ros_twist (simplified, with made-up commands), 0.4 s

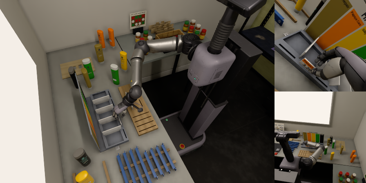R 574 -7 60, 5 6 -100, 100 -3 5, 15, tips 12 26 104, 20 53 106, 5 53 105, -8 34 55. Base. Camera 677 472 955, -24 -55 -80, -92 39 1

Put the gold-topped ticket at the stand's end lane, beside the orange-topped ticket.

twist: {linear: {x: -0.193, y: -0.157, z: -0.018}, angular: {x: -0.09, y: 0.10, z: 0.05}}
gripper: {position: 0.015}
thumb: {thumb_x: 0.000, thumb_y: 0.000, thumb_z: 0.000}
index: {index_x: 0.000, index_y: 0.000, index_z: 0.000}
middle: {middle_x: 0.000, middle_y: 0.000, middle_z: 0.000}
ring: {ring_x: 0.000, ring_y: 0.000, ring_z: 0.000}
cmd_vel: {linear: {x: 0.000, y: 0.000}, angular: {z: 0.000}}
